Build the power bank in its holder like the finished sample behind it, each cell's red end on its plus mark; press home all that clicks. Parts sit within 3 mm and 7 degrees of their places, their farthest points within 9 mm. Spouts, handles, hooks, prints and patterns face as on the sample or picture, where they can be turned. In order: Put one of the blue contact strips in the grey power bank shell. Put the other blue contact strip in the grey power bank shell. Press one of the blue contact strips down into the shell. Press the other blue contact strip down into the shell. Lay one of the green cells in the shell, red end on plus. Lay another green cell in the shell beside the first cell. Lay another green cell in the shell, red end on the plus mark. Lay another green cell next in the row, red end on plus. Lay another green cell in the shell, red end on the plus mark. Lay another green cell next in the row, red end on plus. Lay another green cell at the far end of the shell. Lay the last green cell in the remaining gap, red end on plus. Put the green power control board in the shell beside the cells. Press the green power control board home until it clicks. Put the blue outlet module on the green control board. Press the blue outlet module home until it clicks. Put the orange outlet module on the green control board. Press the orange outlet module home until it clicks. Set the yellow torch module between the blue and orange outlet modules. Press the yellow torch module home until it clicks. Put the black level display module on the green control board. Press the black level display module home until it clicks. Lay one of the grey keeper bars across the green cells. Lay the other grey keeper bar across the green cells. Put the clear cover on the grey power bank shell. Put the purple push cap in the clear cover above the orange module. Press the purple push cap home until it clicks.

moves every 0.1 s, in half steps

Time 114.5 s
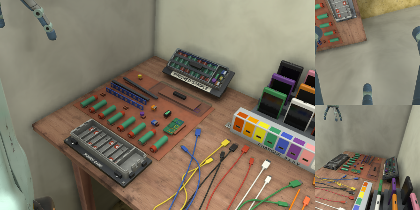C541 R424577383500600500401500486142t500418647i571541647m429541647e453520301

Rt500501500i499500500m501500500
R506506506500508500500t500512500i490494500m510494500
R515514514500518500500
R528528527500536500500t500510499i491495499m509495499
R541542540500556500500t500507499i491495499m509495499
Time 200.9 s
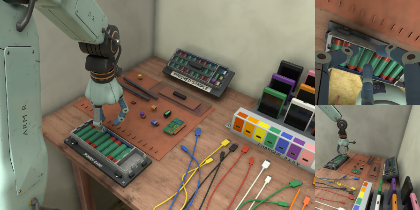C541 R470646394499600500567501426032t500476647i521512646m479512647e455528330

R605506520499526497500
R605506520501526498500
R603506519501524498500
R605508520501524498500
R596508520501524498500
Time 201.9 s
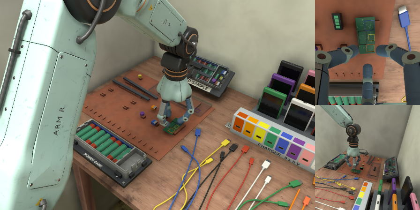C541 R514649403500600500536500407032t500476647i521512646m479512647e473538344

hold
hold
R500504500t500489500i510505500m490505500
R500510500
R500514500
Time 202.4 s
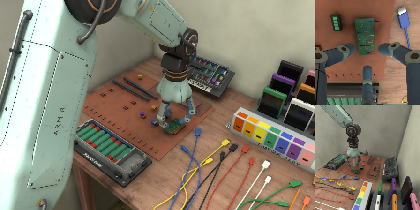C541 R514650403501600500536500407047t500468647i527515646m473515647e473538344

R500518500m497502500
R500522500i501501500
R500524500
R500522500
R499518502
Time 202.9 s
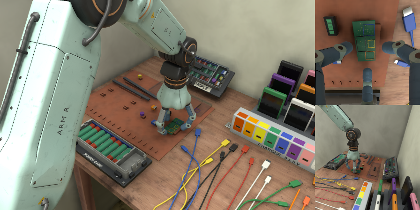C541 R514656403501600500536500407053t500465647i530517646m470517647e474540346

R500516500
R501512498
R504506498
R508502495
R509500494
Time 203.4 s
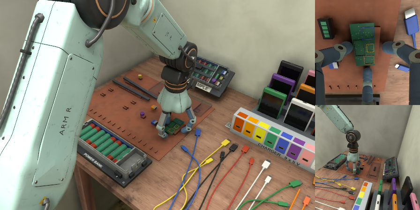C541 R515658403501600500536500407053t500465647i530517646m470517647e475541347

R509500494
R509500494
R507500493
R500500496
R492500497
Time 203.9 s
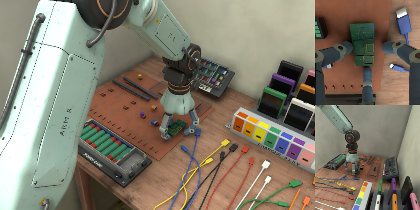C541 R516658401500600500536500407054t500465647i530517646m470517647e476541347

R487500494500498500500
R486500492500496500500
R489500491
R493502493500498500500
R496500495
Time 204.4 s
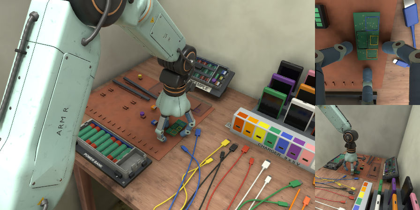C541 R513658399501600500538500407054t500465647i530517646m470517647e474540346

hold
R500500500
hold
Rt500506500i495497500m505497500
Rt500512500i490494500m510494500
Rt500512500i490494500m510494500
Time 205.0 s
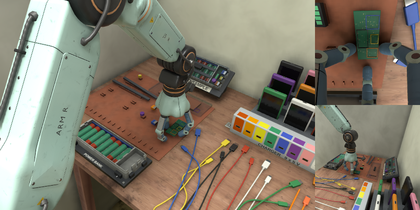C541 R513658399501600500538500408044t500470647i526515647m474515647e474539345

Rt500508500i493496500m507496500
Rt500502498i497498498m503498498
Ri497496497
R500500500
R500490500t500505499i496495499m502499500
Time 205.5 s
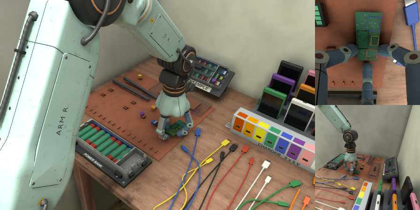C541 R513658399501600500538500407033t500474646i522514646m481511645e474539345

R500476500m502499500
R500458500
R498442499
R494434494497498501500
R486434484491498499500
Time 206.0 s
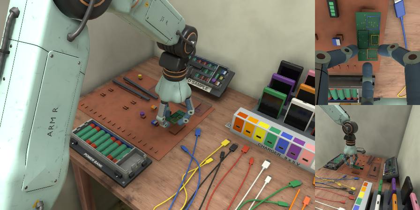C541 R512644398501600499539499408032t500475646i522514647m483510645e471535340

R470448469483496497500
R456470454475496494500
R446488443471494494500
R443498441469494493500
R441502440468494494500
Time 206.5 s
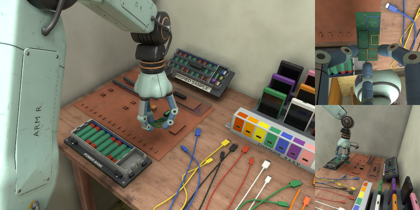C541 R500638383507597475542475413031t500475646i522514647m483510645e463530334

R443502441468494494500
R444504439468494494500
R444504439468494494500
R450502448472496496500t500503499i496494498
R456502456475496499500
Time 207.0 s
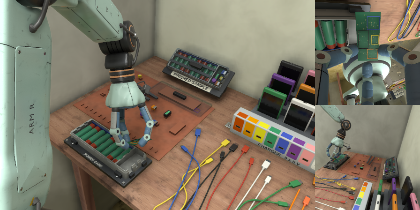C541 R485639367514586451545450426032t500475647i523514647m483510645e457529334

R469502467482498498500
R480502478488498500500
R490500489493500500500
R497500498
hold
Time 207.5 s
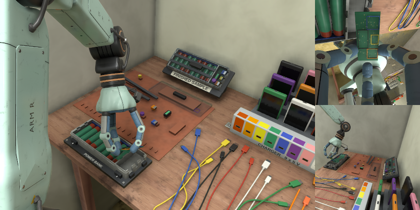C541 R482639363516582444545444430032t500475647i523514647m483510645e456530335

hold
R499512502496500500500
R499524502494498499500
R499530502496498500500
R500530500
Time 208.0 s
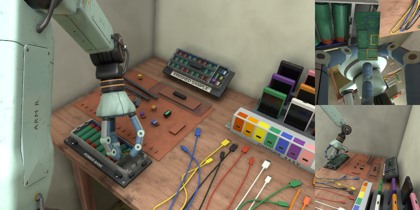C541 R481644363516580442546442433032t500475647i523514647m483510645e456532339

R501524498507504504500
R503514499513510510500
R506506499518512513500
R506504499520514517500
R504504500520514517500
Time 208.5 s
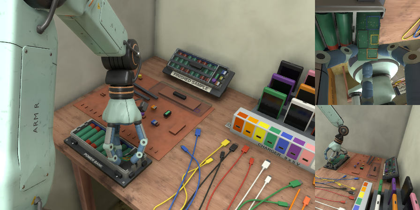C541 R482647363503587451544454423032t500475647i523514647m483510645e459531336

R504504500520514517500
R506506499521514520500
R507504500519512519500
R504504500516510517500
R502504501511508512500
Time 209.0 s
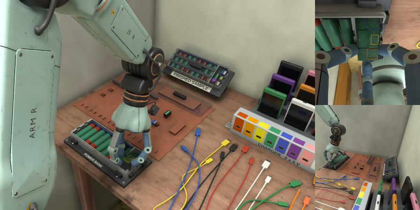C541 R483648363483593467540476412032t500475647i523514647m483510645e461529331

R502502501506506506500
hold
hold
Rt500502500i498497499
Rt500501500i500500501
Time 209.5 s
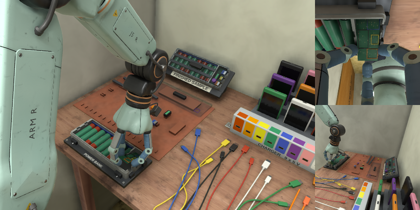C541 R483649364480593470538479410032t500474647i523514647m483510645e462529331

Rt500498500i502501500m498501500
Rt500496499i504502499m496502500
Rt500492500i506503499m491505501
Rt500494500i505502500m491505501
Rt500497500i503501500m493504501
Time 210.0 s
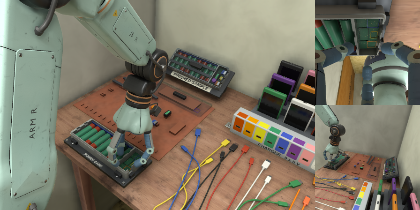C541 R483649364480593470538479410048t500467647i528517647m474514646e462529331

hold
R500496500
R500488500502498501500
R506486499508490498500
R514490497517480496500m499501500
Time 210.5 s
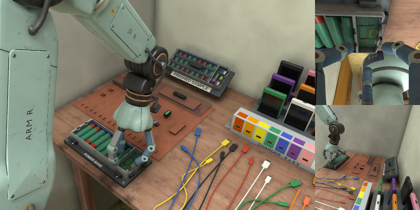C541 R484647364482595473543483411050t500467647i529517647m472516646e461528329

R520496494525468494500
R528500494531458491500
R529500492531456488500
R526500493526460488500
R519500495521468489500
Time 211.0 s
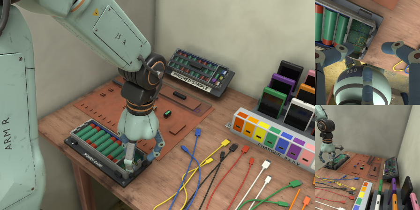C541 R491647363496600495572499430050t500467647i529517647m471517646e456523318

R515500498515476491500
R508500498509486494500
hold
hold
R500512500500500500500
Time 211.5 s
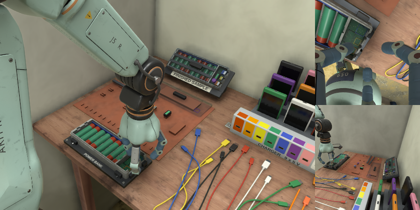C541 R493647362500600500578500437050t500467647i529517647m471517646e454522315

R499524497
R498526496
R497520498
R501512503
R504506505
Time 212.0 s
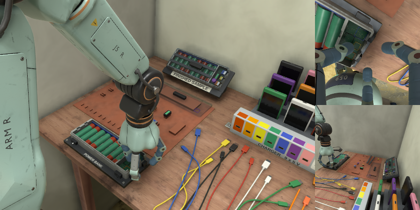C541 R493652362500600500578500437050t500467647i529517647m471517646e456523319

R506502506
R504502505
R500504500
R498506496
R498512496
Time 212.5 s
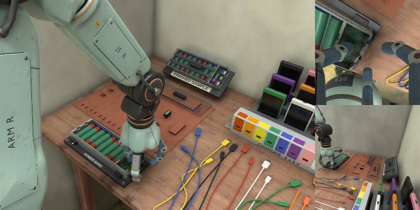C541 R493653362500600500578500437050t500467647i529517647m471517646e457524320

R498520499
R500522500
R501526498
R501526498t500498502
Rt500497503
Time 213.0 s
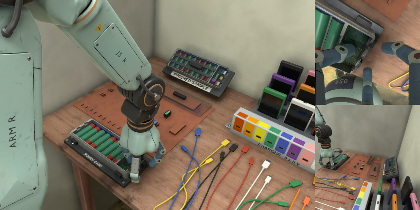C541 R492655363498600502578503437048t500470644i529517647m471517646e458524321

Rt500496504
Rt500495504
R505522496t500494505
R505516496
R504506498t500493505
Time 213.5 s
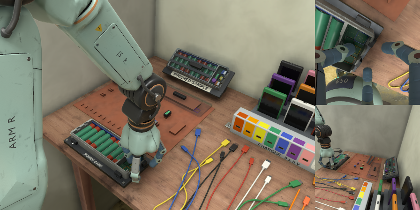C541 R493655363498600502578503437049t500469646i529517647m471517646e458524321

R501498498t500493504
R501488498
R501470503498498496500
R503454514499492497500t500501499
R510466544498470499500t500504497
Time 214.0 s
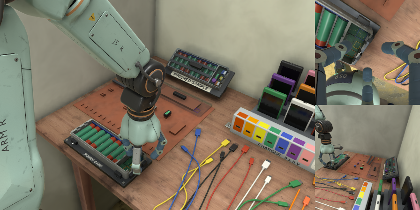C541 R493647365500600501581501441052t500464649i529517647m471517646e455523317

R517484579498450499500
R523498599498438499500
R524506602500434500500
R523508604502432501500
R522508601502434501500
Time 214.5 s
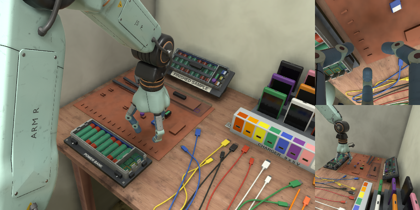C541 R498647389500600500600500491050t500467647i529517647m471517646e463529332

R522508594501440498500
R519508583501448498500
R512506560502460501500
R509504539502474501500
R505502519503488499500
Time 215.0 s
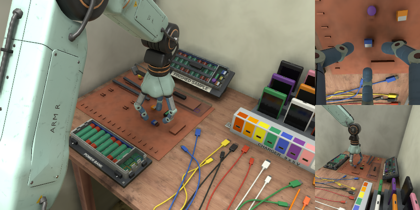C541 R503649408500600500594500534050t500467647i529517647m471517646e468538345

hold
hold
hold
Rt500506500i495497500m504497500
Rt500502500i497498500m502499500
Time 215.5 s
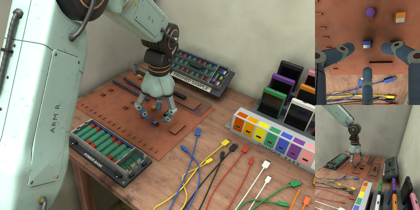C541 R503649409500600501594500535048t500468647i528517647m472516646e469538345

Rt500509497i489493496m511494497
Rt500505500i496497500m504498500
Ri497498501
Rt500502502i499500502m501499502
Rt500503501i497499501m502499501
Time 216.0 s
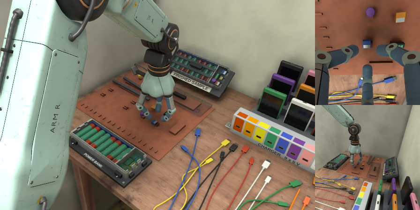C541 R503649409500600501594500535033t500476647i521512647m478513647e468538345

Rt500502499i498499499m501499499
Rt500510496i488493495m511494495
Rt500501500i499499500m502499500
hold
hold
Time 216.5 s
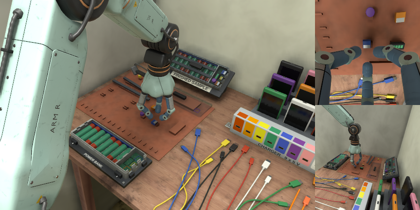C541 R503649409500600501594500535024t500479646i517510646m482510646e468538345

Rm498501501
Rt500499500
R500506500
R500514500
R500524500
R501530498
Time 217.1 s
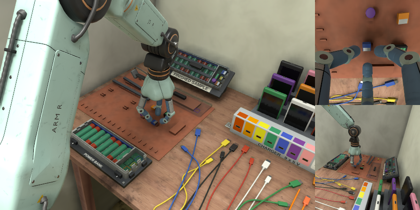C541 R503653409500600501594500535027t500478647i518511647m481511646e469539346

R501526498
R500518500
R498510499
hold
R500500500
hold
Rt500505500i496498500m504498500
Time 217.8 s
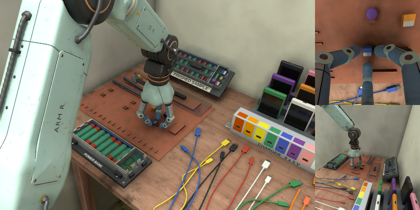C541 R503656408500600501594500535027t500478647i518511647m481511646e470540348

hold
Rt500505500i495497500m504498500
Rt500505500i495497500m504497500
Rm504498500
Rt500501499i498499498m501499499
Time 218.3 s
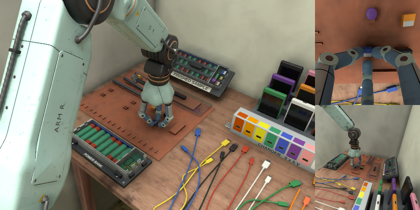C541 R503656408500600501594500535015t500484647i514509648m487508647e470540348

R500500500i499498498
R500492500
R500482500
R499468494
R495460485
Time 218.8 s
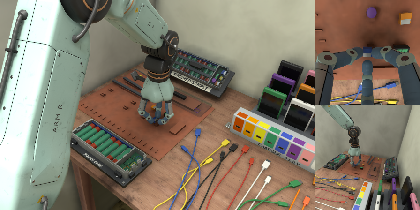C541 R503654408500600501594500535016t500483646i513508646m487508646e469538346

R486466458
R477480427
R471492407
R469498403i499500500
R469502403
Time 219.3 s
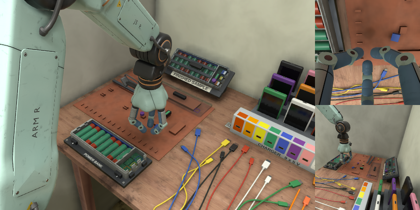C541 R497647389500600501594499535014t500484646i513507646m487508646e462529331

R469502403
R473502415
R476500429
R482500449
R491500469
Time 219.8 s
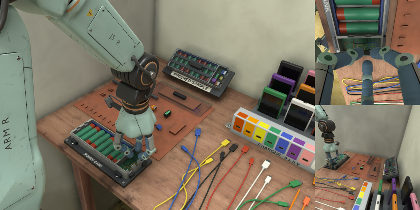C541 R490648368500600501594499535014t500484646i512507646m487508646e454523317

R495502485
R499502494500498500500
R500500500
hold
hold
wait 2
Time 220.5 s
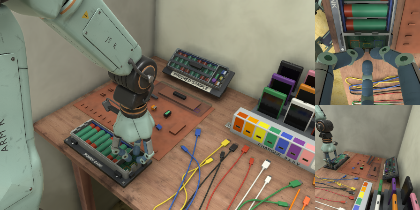C541 R489648365500600501593499536014t500484646i512507646m487508646e454523316

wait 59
R502496501i501500500
R503494507t500497500i503502500m497502500
R510494525t500494501i506504501m495503501
R521496546t500494501i507504501m494503501
R532502569497500501500
